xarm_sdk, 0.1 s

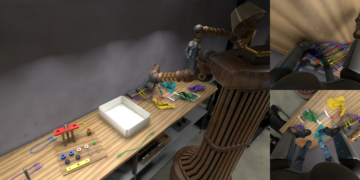R 546 47 486, 0 0 -100, 81 58 0, 44, tips 0 -32 178, 31 0 179, 0 31 178, -32 0 179. L 761 342 20, -9 16 -98, -85 -53 -1, 163, tips 0 148 155, 12 2 178, 0 -34 132, -17 2 178. Base. Camera -899 1093 1170, 80 -26 -54, -28 -96 5
right.set_servo_cartesian([546.5, 46.9, 486.0, 179.8, 0.0, 125.6])
right.set_gripper_position(189)
right.move_thumb(0.0, -31.7, 178.5)
right.move_index(31.5, -0.1, 178.6)
right.move_middle(0.2, 31.4, 178.5)
right.move_ring(-31.7, -0.1, 178.7)
left.set_servo_cartesian([761.2, 341.7, 19.9, -179.6, 10.8, -57.6])
left.set_gripper_position(709)
left.move_thumb(0.0, 148.4, 154.7)
left.move_index(12.0, 1.9, 177.8)
left.move_middle(0.1, -34.2, 132.3)
left.move_ring(-16.7, 1.5, 178.0)
base.move(0.0, 0.0, 0.0)

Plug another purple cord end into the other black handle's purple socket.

right.set_servo_cartesian([546.7, 47.1, 485.9, 179.8, 0.0, 125.6])
right.set_gripper_position(190)
right.move_thumb(0.0, -31.8, 178.5)
right.move_index(31.3, -0.1, 178.8)
right.move_middle(0.2, 31.5, 178.5)
right.move_ring(-31.8, 0.0, 178.7)
left.set_servo_cartesian([763.0, 342.7, 19.6, -179.4, 10.8, -57.7])
left.move_thumb(0.0, 148.0, 155.0)
left.move_index(-3.3, -0.4, 168.4)
left.move_middle(0.1, -34.3, 132.3)
left.move_ring(-1.4, -0.4, 169.7)
base.move(0.1, 0.0, 0.0)
